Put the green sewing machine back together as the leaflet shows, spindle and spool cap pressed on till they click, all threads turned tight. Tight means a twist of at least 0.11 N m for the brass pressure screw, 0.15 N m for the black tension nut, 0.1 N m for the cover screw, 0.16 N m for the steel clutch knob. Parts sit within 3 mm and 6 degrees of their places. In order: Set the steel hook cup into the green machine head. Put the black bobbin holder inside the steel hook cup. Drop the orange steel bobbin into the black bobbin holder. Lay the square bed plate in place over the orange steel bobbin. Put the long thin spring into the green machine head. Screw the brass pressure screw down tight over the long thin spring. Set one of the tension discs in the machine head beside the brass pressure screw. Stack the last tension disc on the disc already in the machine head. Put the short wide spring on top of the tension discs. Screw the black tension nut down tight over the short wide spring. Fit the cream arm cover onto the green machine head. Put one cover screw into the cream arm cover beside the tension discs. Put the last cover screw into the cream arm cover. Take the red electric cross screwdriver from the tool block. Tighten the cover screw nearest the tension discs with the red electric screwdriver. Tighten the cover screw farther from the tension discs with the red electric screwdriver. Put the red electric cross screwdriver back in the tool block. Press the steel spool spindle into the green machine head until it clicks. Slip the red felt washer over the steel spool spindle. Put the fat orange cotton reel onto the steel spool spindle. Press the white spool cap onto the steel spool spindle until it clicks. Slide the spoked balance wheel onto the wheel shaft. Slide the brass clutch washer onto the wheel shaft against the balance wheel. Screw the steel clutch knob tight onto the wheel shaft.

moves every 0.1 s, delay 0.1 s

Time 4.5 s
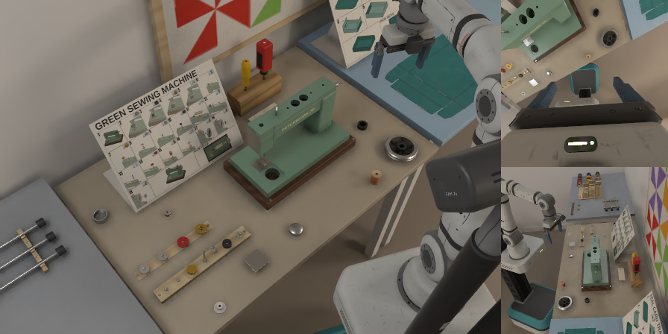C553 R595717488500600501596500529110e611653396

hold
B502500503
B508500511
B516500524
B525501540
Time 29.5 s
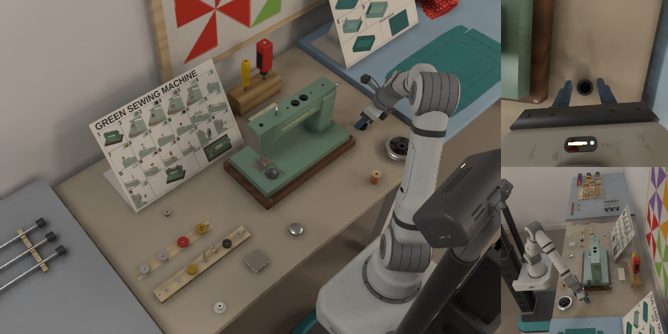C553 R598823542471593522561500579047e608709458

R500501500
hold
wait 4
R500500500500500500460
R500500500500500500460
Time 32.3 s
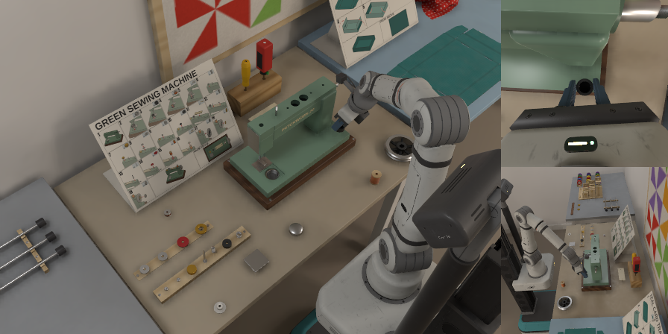C553 R570799516473593525567500574032e601696426

R448500455500504500500
R448502455499504501500
R448504455499503501500
R448505456500503500500
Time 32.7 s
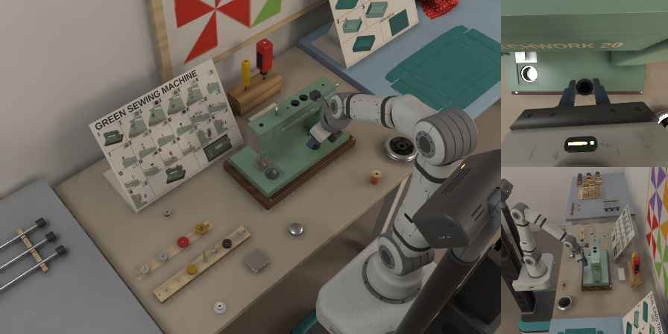C553 R550799498474593527571500570032e600695414

R447508460500503500500
R447509466500503501500
R454511478499503501500
R464510488
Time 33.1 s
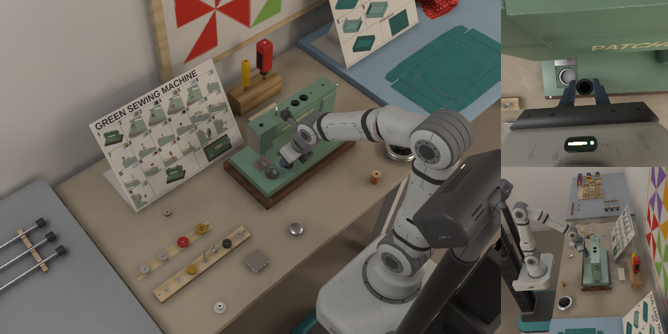C553 R529803483476593528574499567032e598695412

R476507496
R486505499
R494503500500501500500
hold
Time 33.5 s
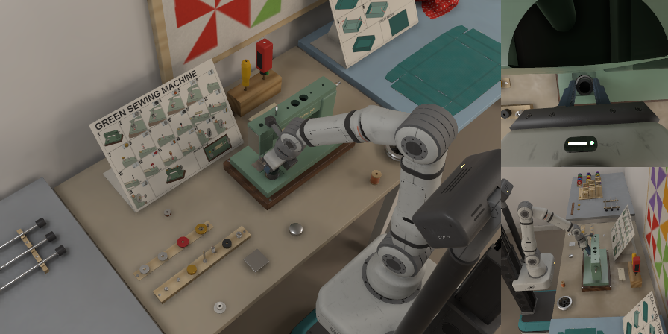C553 R520805481476593528575500566032e591695416

hold
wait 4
R500501500
R500502501
R500504501
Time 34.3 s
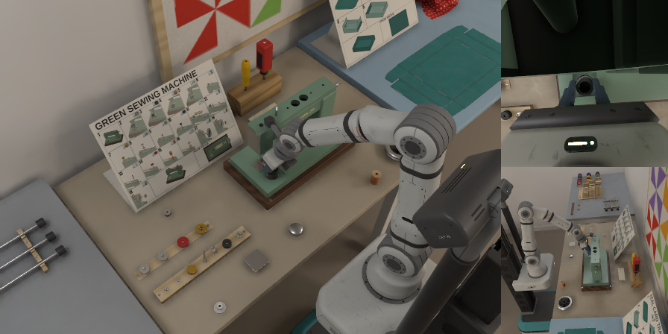C553 R520806481476593528575500566032e591696417

R500505500
R500506500
R500506500
R500506500
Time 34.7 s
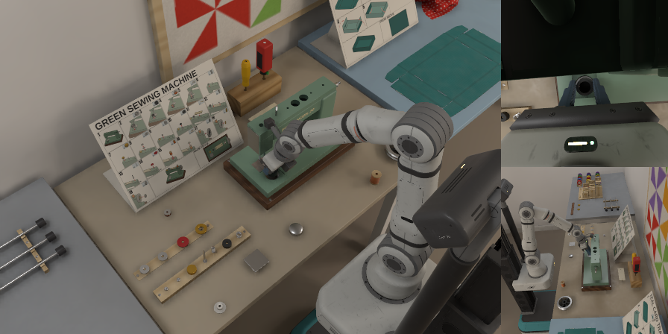C553 R520808481476593528575500566032e590696418

R500504500
R500503500
R500503500
R501503500
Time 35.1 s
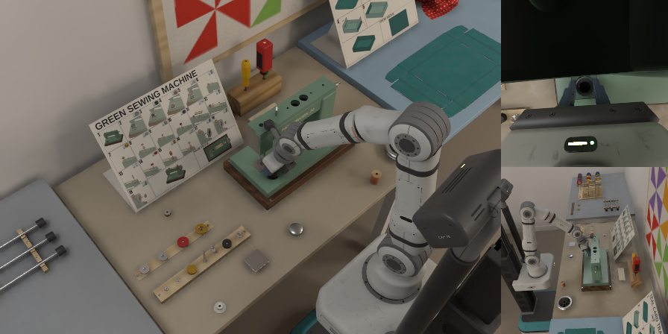C553 R520810481476593528575500566032e589696419

hold
hold
R500500500
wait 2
R500500500500500500510
hold
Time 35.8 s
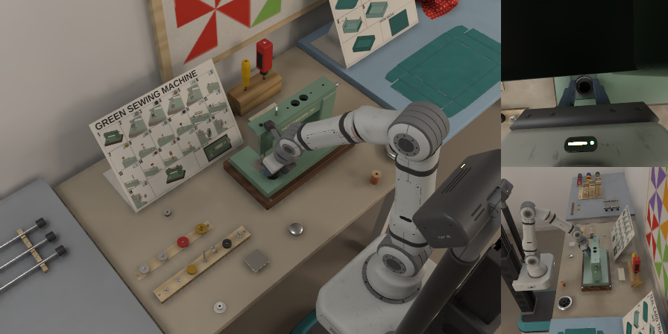C553 R520810481476593528575500566032e588696419

hold
hold
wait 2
R501494498
R502490496
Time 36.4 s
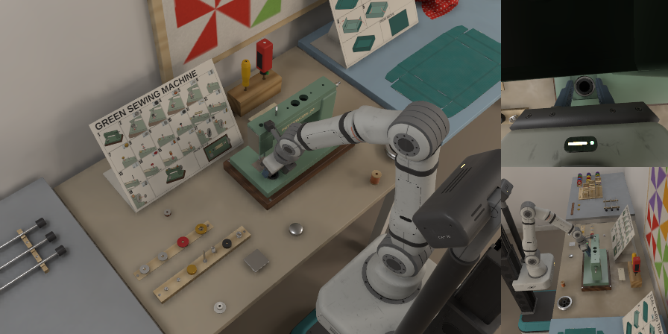C553 R520810481476593528575500566042e588696419

R502490496
R500493494
R492494485
R483493473
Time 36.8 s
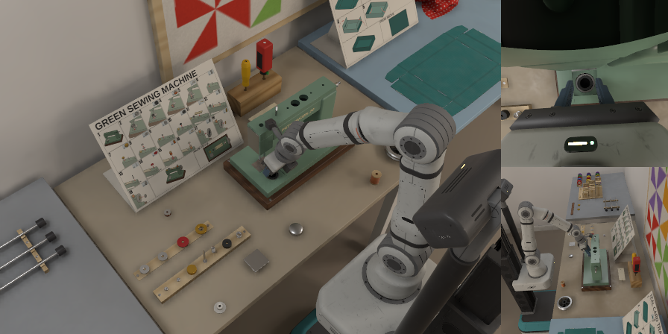C553 R520807480476593528576500566042e591696417

R470494464499500499500
R460496461
R451499466498500499500
R446501474
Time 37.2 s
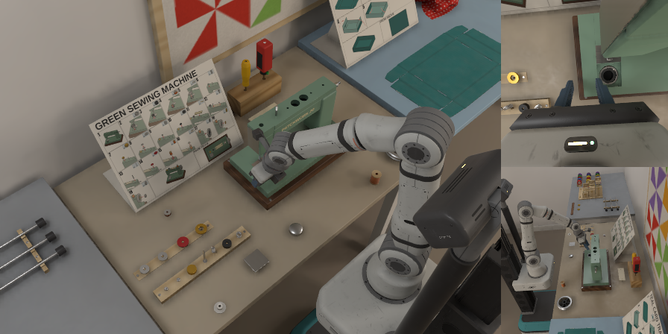C553 R510805467477593527576499565042e589696414

R441502485498500499500
R438503493498499499500
R436503500498499499500
R436503504498500499500
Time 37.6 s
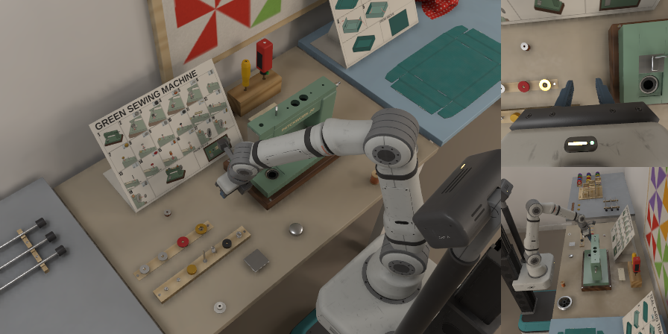C553 R486805459479594525575499566042e572700417

R435503507498500499500
R435503507498500499500
R435503505498500499500
R437503503498500499500
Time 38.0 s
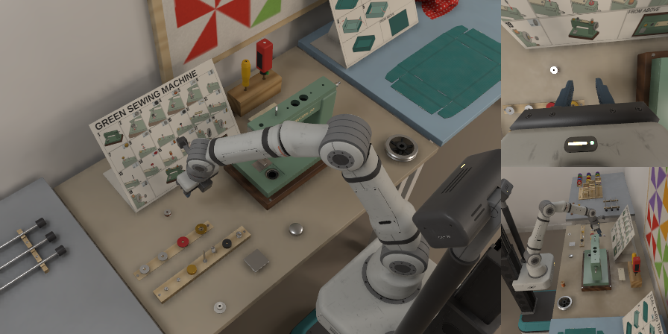C553 R460806461481596523575500566042e551711422

R446503503
R459502503499500500500
R474500502
R485500501
